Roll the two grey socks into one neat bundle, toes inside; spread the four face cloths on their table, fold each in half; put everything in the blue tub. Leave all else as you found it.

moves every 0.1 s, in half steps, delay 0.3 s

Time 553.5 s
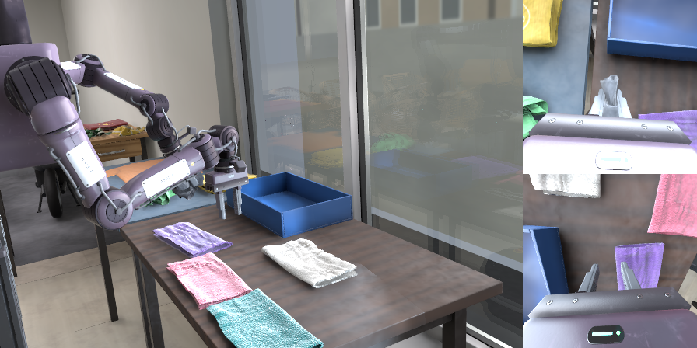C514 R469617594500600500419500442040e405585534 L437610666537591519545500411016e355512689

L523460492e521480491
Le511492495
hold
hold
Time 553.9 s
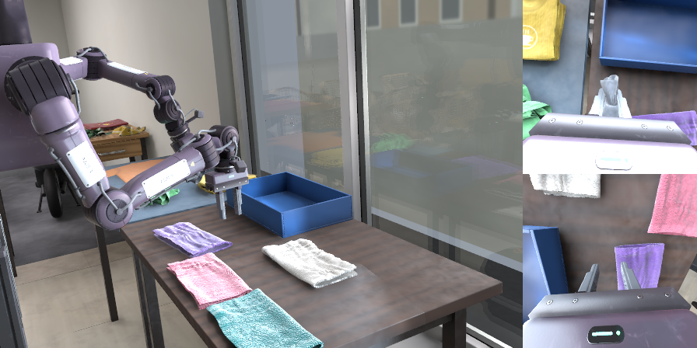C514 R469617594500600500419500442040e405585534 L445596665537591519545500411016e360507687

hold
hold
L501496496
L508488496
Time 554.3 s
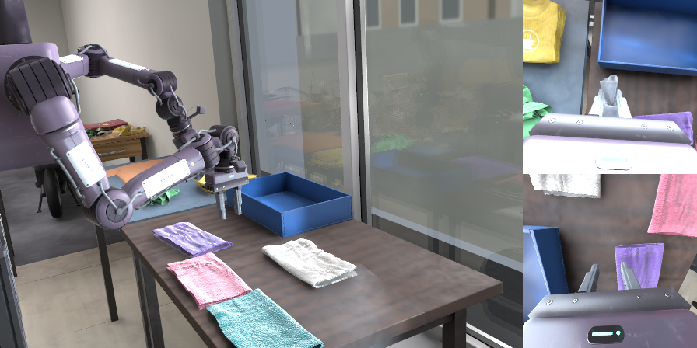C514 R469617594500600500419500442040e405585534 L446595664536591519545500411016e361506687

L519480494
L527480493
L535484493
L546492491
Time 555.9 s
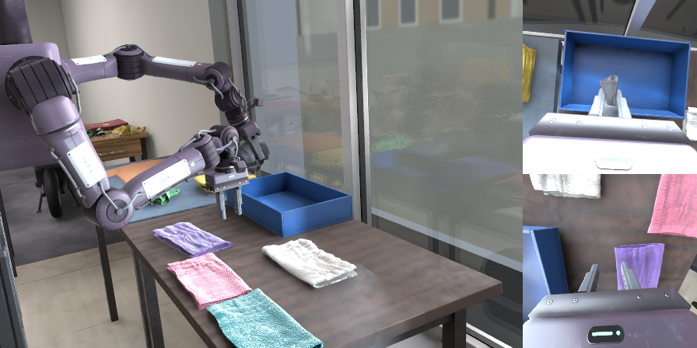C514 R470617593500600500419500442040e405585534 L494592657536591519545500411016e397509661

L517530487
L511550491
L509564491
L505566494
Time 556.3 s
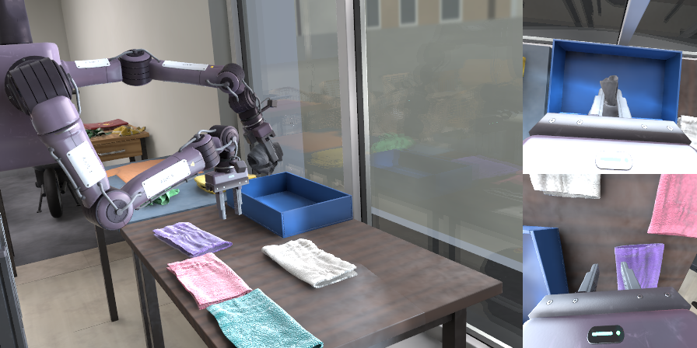C514 R470617593500600500419500442040e405585534 L503593655536591519545500411016e405513648

L501560496
L494546501
L490534507e500532473
L483528517
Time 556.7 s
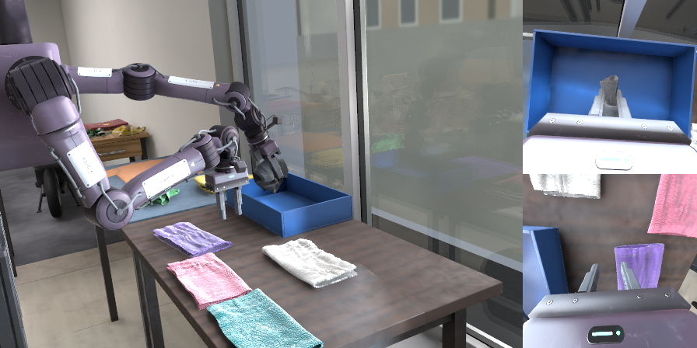C514 R470617593500600500419500442040e405585534 L506608653536591519545500411016e408523638

L479526522
L478524526
L477522528
L478522526
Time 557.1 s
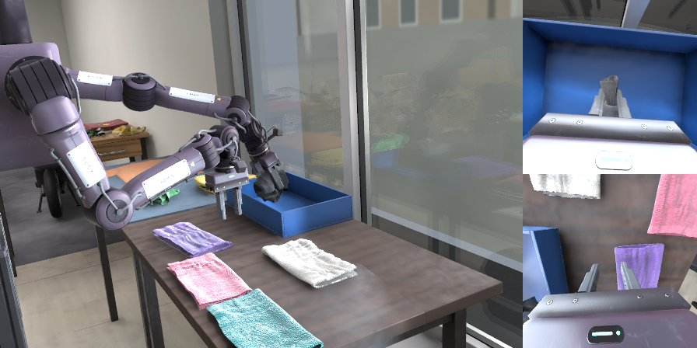C514 R470617593500600500419500442040e405585534 L505616655536591519545500411016e408529633

L478520526
L478518526
L477516528
L476516527
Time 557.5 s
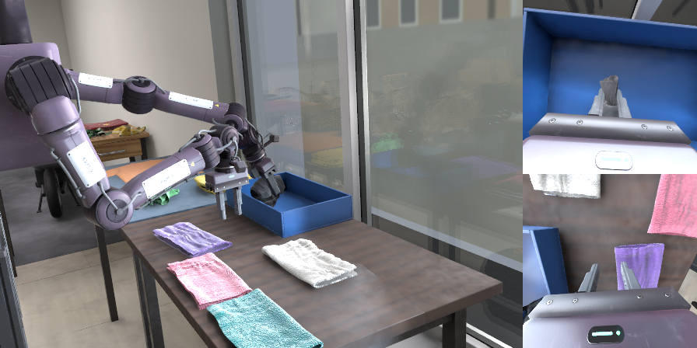C514 R470617593500600500419500442040e405585534 L502623662536591519545500411016e407532637

L477514528
L478510526
L480510525
L481508523
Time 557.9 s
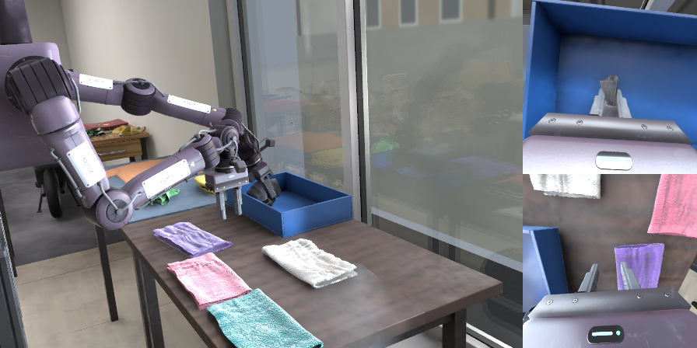C514 R470617593500600500419500442040e405585534 L498627669536591519545500411016e404534642

L481508523
L481506523
L482506521
L486502509
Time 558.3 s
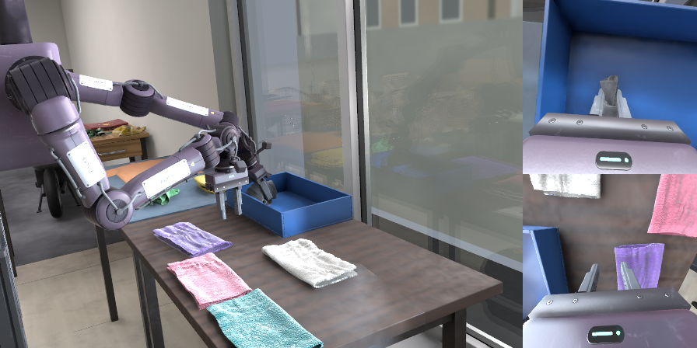C514 R470617593500600500419500442040e405585534 L496630674536591519545500411016e403535646

hold
hold
hold
hold
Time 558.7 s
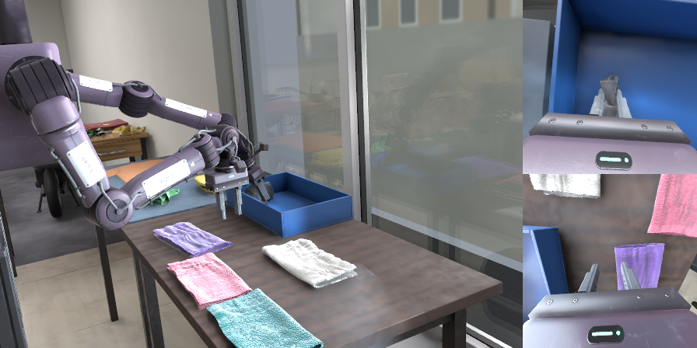C514 R469617594500600500419500442040e405585534 L493632679537591519545500411016e401536648

hold
L495498496500500500510
L495496496500500500516
L496496495
L496496495500500500523
hold
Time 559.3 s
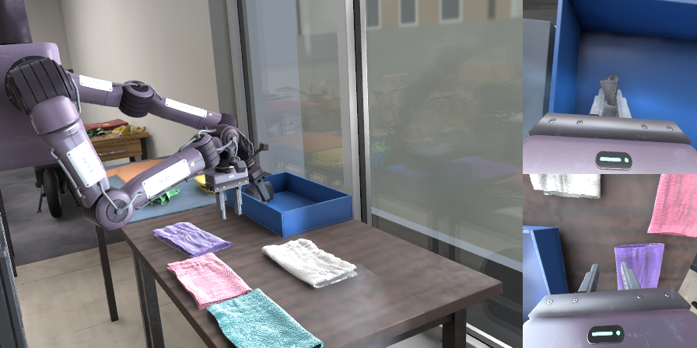C514 R469617594500600500419500442040e405585534 L493632679536591519545500411016e401536648

L492494497500500500520
L494494495
L495494496500500500520
L494496495
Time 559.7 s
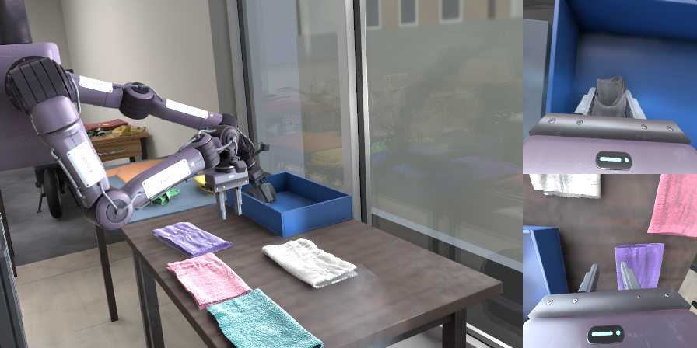C514 R470617593500600500419500442040e405585534 L494632678536591519545500411050e402537646

L494496495501500498519
L494496495
L494496495
hold
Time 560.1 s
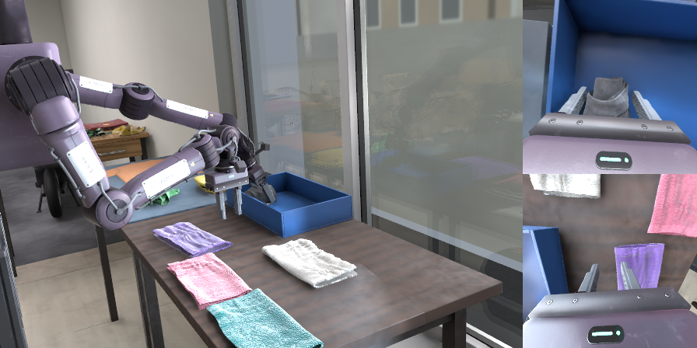C514 R470617593500600500419500442040e405585534 L494632678536591519545500411083e402537645

hold
hold
hold
hold
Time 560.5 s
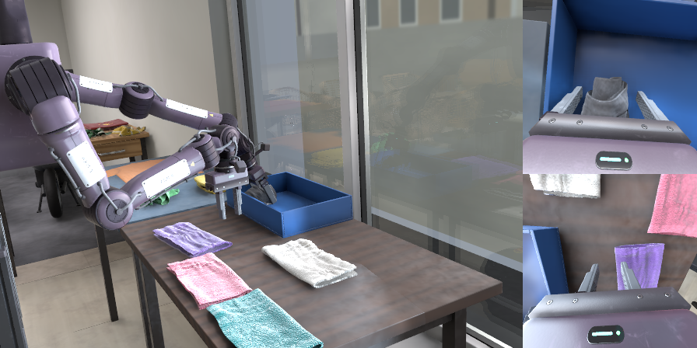C514 R469617593500600500419500442040e405585534 L494632677536591519545500411100e402537646

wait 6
L492482497
L491470496
L491462496
L489458495
L490450493
L486444492499500502497
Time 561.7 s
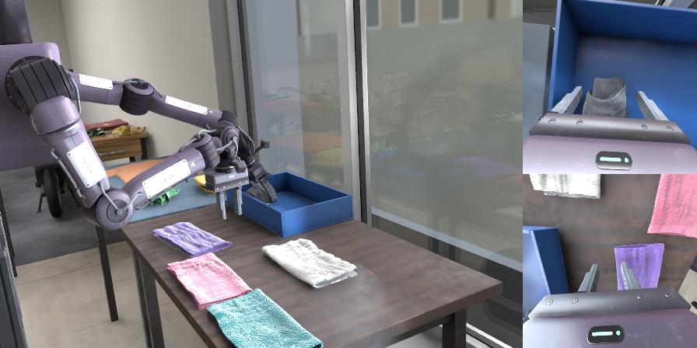C514 R470617593500600500419500442040e405585534 L494629677537591519545500411100e401533650

L485436489
L483434490500500500496
L479446488
L478458486499498502496
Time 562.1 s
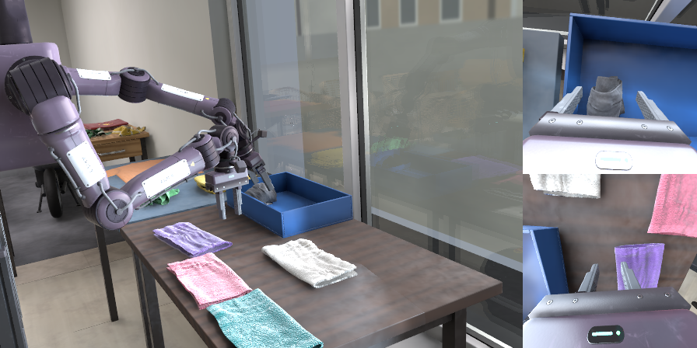C514 R469617594500600500419500442040e405585534 L493620676537591519545500411100e398524658

L477474484496486502500
L474486481492472504495
L471490479491468506500
L466490475492468504496
